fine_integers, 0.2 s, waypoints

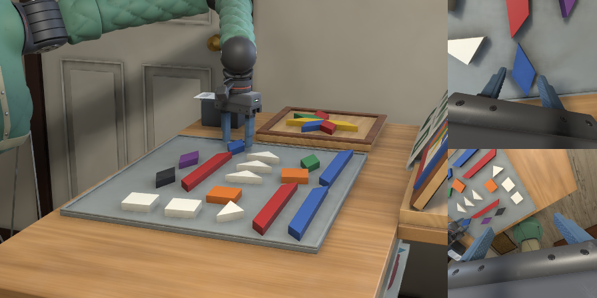R 774 -78 448, 0 0 -100, 0 -100 0, 110. L 663 372 38, 0 0 -100, -100 1 0, 58. Camera 1659 -901 508, -60 74 -29, 77 63 0
77449,-7796,44817,31391,-5,-33,11000,66331,37179,3764,22071,-22290,-25,5822

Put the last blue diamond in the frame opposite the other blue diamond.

77389,-7850,44850,31403,-2,-12,11000,66329,37181,3078,22078,-22289,-12,5822
